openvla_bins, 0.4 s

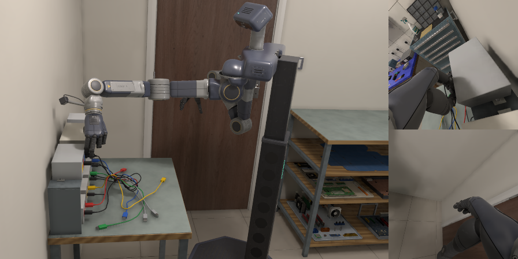R -17 -112 2237, -8 93 36, -95 -18 26, 96, tips 15 -12 123, 21 106 124, 4 106 125, -13 107 122, -28 104 102. L -375 84 1413, -12 93 34, -33 -36 87, 3, tips 7 -41 122, 27 -56 126, 11 -62 127, -10 -43 56, -22 -42 51. Base. Camera 834, 8 -93 -36

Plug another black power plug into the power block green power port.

127 128 128 128 128 127 255 128 128 128 128 128 128 128 128 128 128 128 128 128 128 128 135 125 125 128 128 128 26 122 147 133 133 115 131 133 113 133 128 128 128 128 128 128 128 128 128
